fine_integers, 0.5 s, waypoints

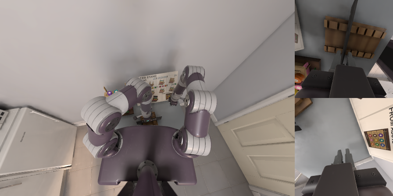R 426 -232 71, 1 0 -100, 99 -10 1, 13. L 273 8 95, -1 1 -100, -98 -21 0, 22. Base. Head 0 60. Camera 9 -1 920, 50 0 -87, 0 -100 0
42558,-23196,7083,23262,21049,136,1288,27321,826,9457,-24453,19710,134,2188,0,0,0,8,10465

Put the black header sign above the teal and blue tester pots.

42570,-23196,7075,23257,21046,148,1288,27240,779,7276,-24459,19700,95,2188,-12,-6,-3,3,10464
